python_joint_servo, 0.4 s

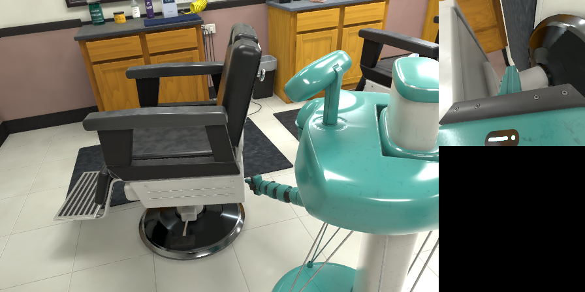R joints 14 -2 24 19 -50 -3 14, 521 -613 309, 80 -55 -25, -21 15 -97, 0. Torso joints 239. Camera 60 868 1450, 33 -80 -50, -94 -33 -9
arm.servo_j([0.248, -0.039, 0.427, 0.326, -0.881, -0.050, 0.249])
arm.gripper.move(0.000)
torso.move(0.239)

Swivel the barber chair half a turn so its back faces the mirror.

arm.servo_j([0.108, -0.094, 0.390, 0.376, -0.832, -0.126, 0.183])
